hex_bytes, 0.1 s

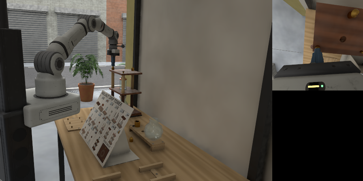R -175 195 1760, 0 100 0, 64 0 -77, 0. Base. Camera 1293, 1 22 98, 100 -3 0

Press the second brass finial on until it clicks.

7FC7FF7F8800800800FFF800800800
